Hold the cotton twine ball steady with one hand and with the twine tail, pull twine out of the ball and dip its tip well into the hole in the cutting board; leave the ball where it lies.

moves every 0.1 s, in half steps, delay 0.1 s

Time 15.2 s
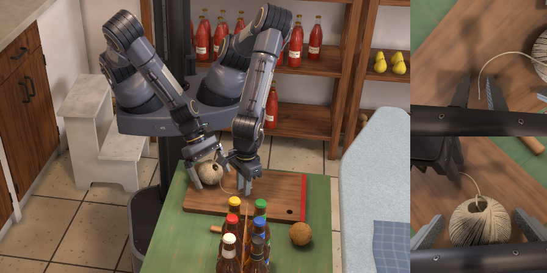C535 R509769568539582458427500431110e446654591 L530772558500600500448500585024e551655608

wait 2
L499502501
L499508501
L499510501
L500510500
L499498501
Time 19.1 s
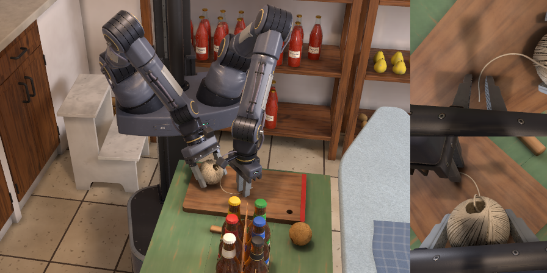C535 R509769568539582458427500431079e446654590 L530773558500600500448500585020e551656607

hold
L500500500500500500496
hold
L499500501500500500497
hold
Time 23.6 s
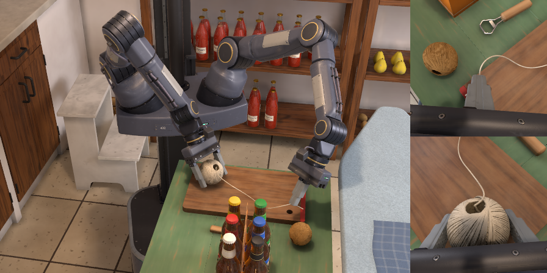C535 R509769568539582458427500431079e446654590 L562761532455581461436501577000e591674623

L483508506482484522500
L490504504489492512500
hold
hold
hold
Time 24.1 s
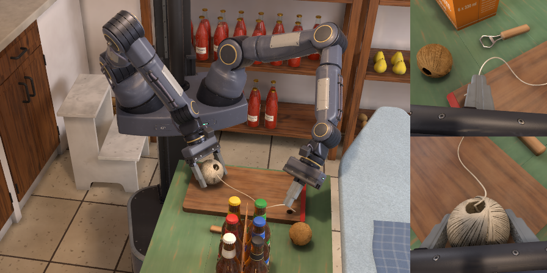C535 R509769568539582458427500431079e446654590 L559763532450569448429500570000e597679628

hold
hold
hold
hold
hold
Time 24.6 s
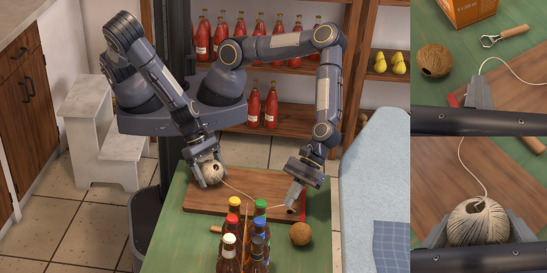C535 R509769568539582458427500431079e446654590 L559763532450569448429500570000e597679628

hold
hold
hold
hold
hold
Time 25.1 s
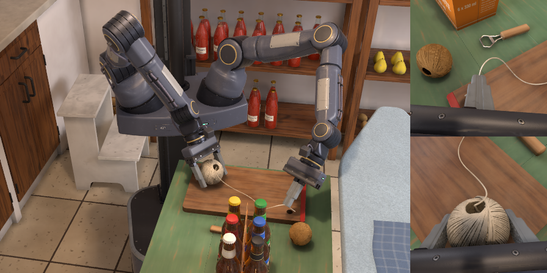C535 R509769568539582458427500431079e446654590 L559763532450569448429500570000e597679628

hold
hold
hold
hold
hold
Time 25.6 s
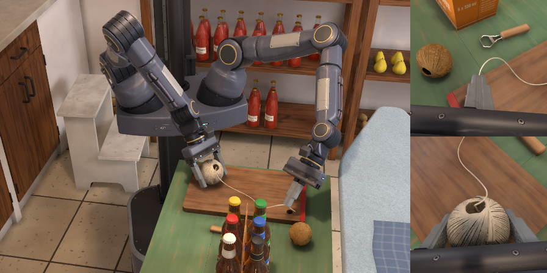C535 R509769568539582458427500431079e446654590 L559763532450569448429500570000e597679628

hold
hold
hold
hold
hold
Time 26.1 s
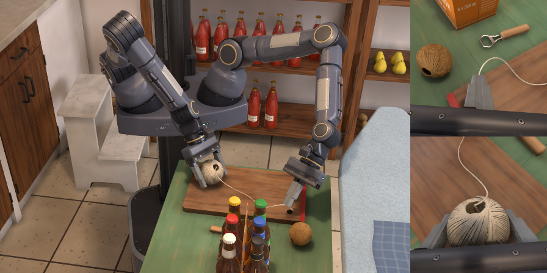C535 R509769568539582458427500431079e446654590 L559763532450569448429500570000e597679628

hold
hold
hold
hold
hold
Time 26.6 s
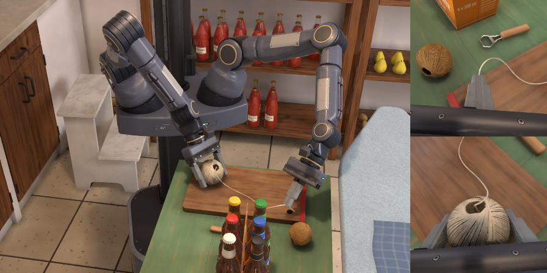C535 R509769568539582458427500431079e446654590 L559763532450569448429500570000e597679628

hold
hold
hold
hold
hold
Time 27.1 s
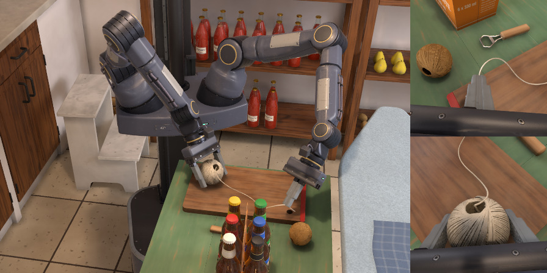C535 R509769568539582458427500431079e446654590 L559763532450569448429500570000e597679628

hold
hold
hold
hold
hold
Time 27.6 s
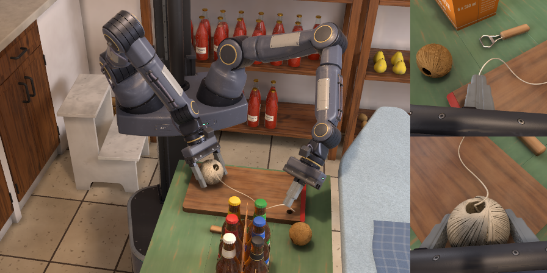C535 R509769568539582458427500431079e446654590 L559763532450569448429500570000e597679628

hold
hold
hold
hold
hold
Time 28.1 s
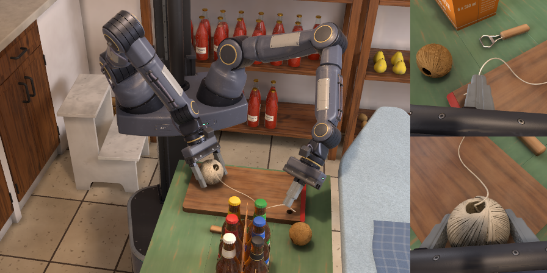C535 R509769568539582458427500431079e446654590 L559763532450569448429500570000e597679628

hold
hold
hold
hold
hold
